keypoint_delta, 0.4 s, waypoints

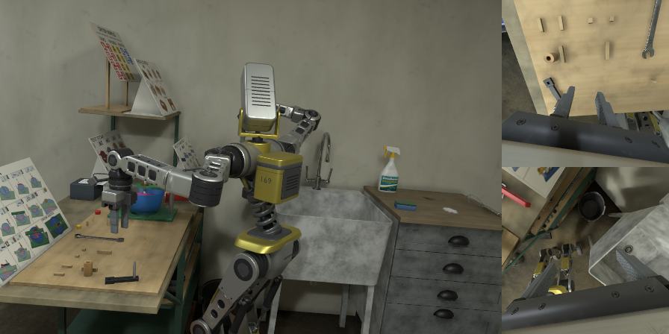R 18 282 1916, 0 100 0, 56 0 83, 110. L -357 446 1119, 0 100 1, 30 -1 96, 39. Base. Camera 580, 2 20 98, 100 -9 0

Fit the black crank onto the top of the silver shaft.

R500500500 L510528410470500498530499496 B500500500
